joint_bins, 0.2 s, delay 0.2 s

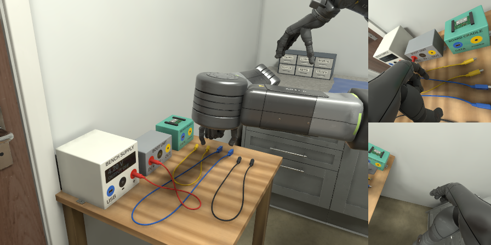R joints 127 29 -80 112 -94 98 -98, 433 -57 303, 0 0 -100, 100 0 0, 96, tips 15 -12 123, 21 106 124, 4 106 125, -13 107 122, -28 104 102. L joints 105 46 -100 121 59 -104 121, 474 236 82, 2 1 -100, -66 -75 -2, 45, tips 15 -6 122, 15 -89 123, 6 -44 74, -10 -40 66, -21 -39 59. Torso joints 207. Base. Camera -91 867 501, 69 -61 -39, -66 -75 1

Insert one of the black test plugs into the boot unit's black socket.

128 128 128 128 128 128 128 255 128 128 128 128 128 128 128 128 128 128 128 128 128 128 128 121 123 124 130 116 136 123 121 128 129 128 128 128 128 128 128 128 128 128 128 128 128 128 128 128 128 128
